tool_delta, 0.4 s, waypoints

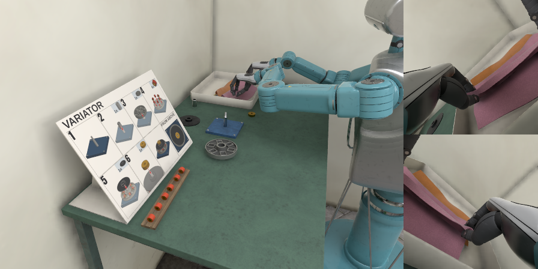R 254 516 1460, -40 89 21, -79 -45 42, 0, tips 16 32 124, 20 47 124, 4 49 124. L 161 516 1281, -39 90 20, 79 44 -42, 0, tips 14 -35 124, 20 -48 125, 4 -49 125. Base. Camera 565, 0 50 86, 100 0 0

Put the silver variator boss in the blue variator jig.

R500499502500500500525t499495501i501520502m500517501 L501502501501500500525t501508500i501482500m500482501 B500500500
